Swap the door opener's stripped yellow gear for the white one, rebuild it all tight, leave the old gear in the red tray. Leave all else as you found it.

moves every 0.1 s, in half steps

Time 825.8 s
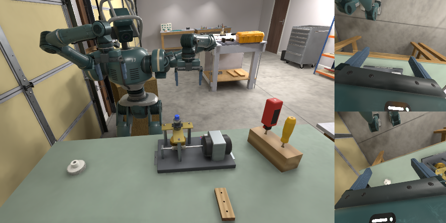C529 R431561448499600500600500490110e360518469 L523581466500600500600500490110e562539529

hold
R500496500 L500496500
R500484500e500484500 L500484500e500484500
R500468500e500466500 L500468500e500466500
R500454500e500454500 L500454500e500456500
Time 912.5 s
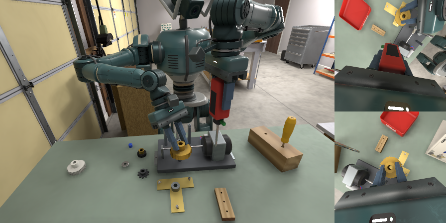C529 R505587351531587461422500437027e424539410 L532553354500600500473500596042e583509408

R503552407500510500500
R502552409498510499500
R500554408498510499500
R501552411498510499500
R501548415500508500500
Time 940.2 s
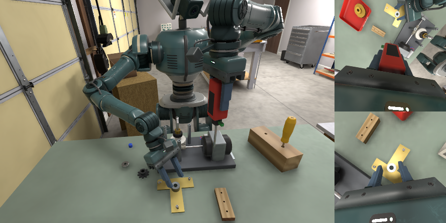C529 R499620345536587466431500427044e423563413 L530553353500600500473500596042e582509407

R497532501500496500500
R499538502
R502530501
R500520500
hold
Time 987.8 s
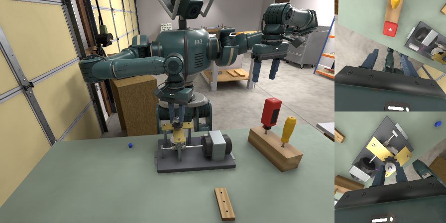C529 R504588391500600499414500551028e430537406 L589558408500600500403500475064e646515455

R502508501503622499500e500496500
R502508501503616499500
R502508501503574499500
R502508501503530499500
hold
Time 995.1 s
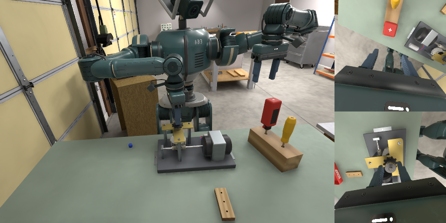C529 R503589391500600500485500599038e430536406 L589558408500600500403500475064e646515455

R502500501500490500500
R500500500500450500500
R500500500500406500500
R500500500499382502500
R500500500497376501500
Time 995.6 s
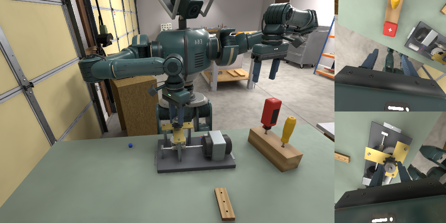C529 R503589391500600500434500575038e430537406 L589558408500600500403500475064e646515455

R500500500498374499500
R499500502498376499500
R500500500500376500500
R500500500500376500500
R500500500498376499500
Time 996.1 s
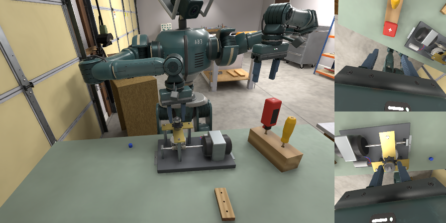C529 R503589391500600501404500472038e430538406 L589558408500600500403500475064e646515455

R500500500498378499500e502498501
R500500500497376501500
R500500500497376501500
R500500500498376499500
R500500500500378500500
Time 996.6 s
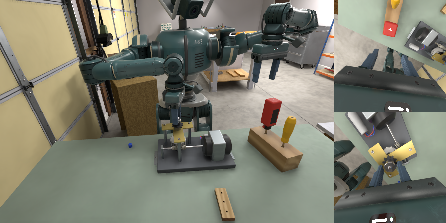C529 R503589391500600500483500402038e430539406 L589558408500600500403500475064e646515455

R500500500500376500500
R500500500498376499500e501498498
R500500500498376499500
R500500500497376501500
R500500500497376501500
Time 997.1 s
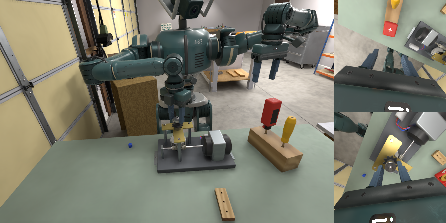C529 R503589391500600500581500442038e430539406 L589558408500600500403500475064e646515455

R500500500500376500500
R500500500500376500500
R500500500498384499462
R500500500497426501500
hold
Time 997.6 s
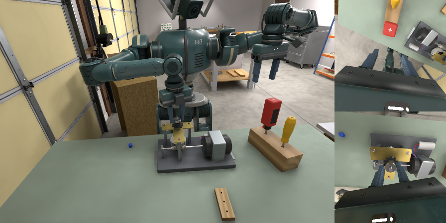C529 R504589391501600500593500536030e430540406 L589558408500600500403500475064e646515455

hold
R498500499502508501500
R498500499502550501500e498492499
R498500499500596500500
R498500499500620500500
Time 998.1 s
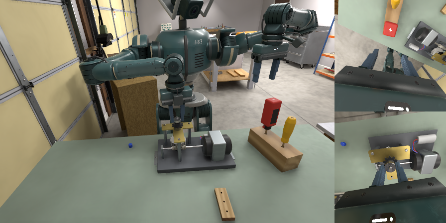C529 R504589391500600500599500516029e430539406 L589558408500600500403500475064e646515455

R498500499502626501500
R498500499503626499500
R498500499503626499500
R498500499502626501500
R498500499502626501500
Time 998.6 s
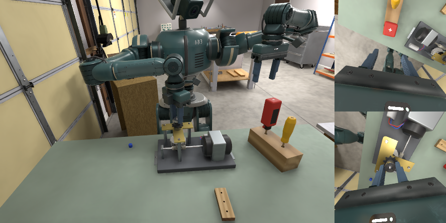C529 R504589391500600500558500418029e430539406 L589558408500600500403500475064e646515455

R498500499502626501500e501494498
R497500501502626501500
R497500501502626501500
R497500501503624499500
R497500501503624499500e499496502
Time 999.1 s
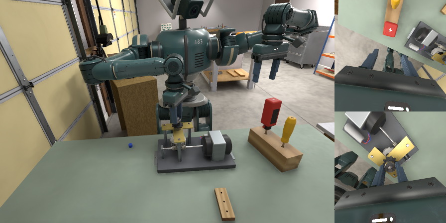C529 R504589391500600499441499420029e430539406 L589558408500600500403500475064e646515455

R497500501504624500500
R497500501504624500500
R497500501503624499500
R497500501503624499500
R498500499503626499500e495492502
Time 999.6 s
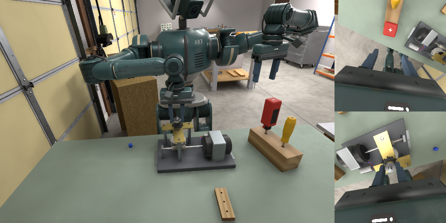C529 R504589391500600500402500518029e430538405 L589558408500600500403500475064e646515455

R498500499501626498500
R498500499500626500500
R497500501500624500500
R497500501501616498500
R498500499501574498500
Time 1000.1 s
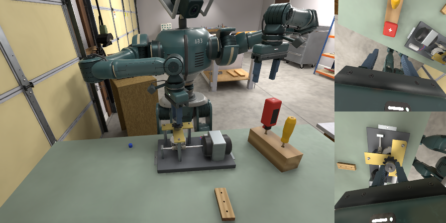C529 R504589391500600500463500593029e430537406 L589558408500600500403500475064e646515455

R498500499500528500500
hold
hold
R498500499502500501510
R498500499502500501509
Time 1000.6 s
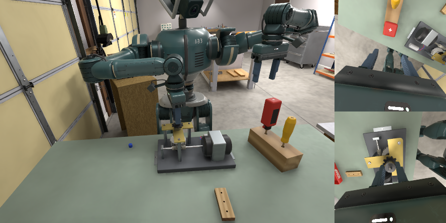C529 R504589391500600500485500599029e430537406 L589558408500600500403500475064e646514455

hold
hold
R501500503500492500500
R499500502498450499500
R500500500498404499500
